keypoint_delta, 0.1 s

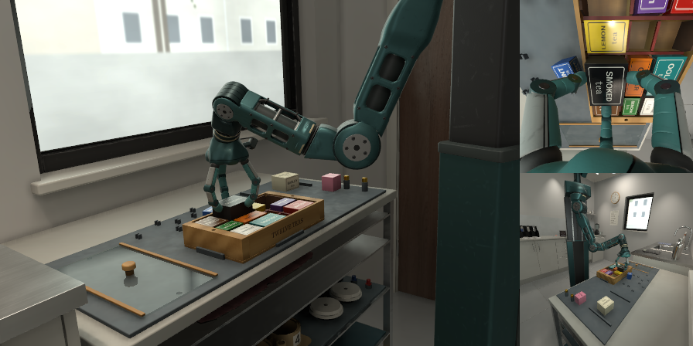R -85 294 1005, 0 100 1, 35 1 -94, 63, tips 0 -40 152, 35 20 152, -34 19 152. Base. Camera 381, -1 22 97, 100 6 0

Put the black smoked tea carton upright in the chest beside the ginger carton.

R500503500505500486495500514t500509497i489490497m510492497 B500500500
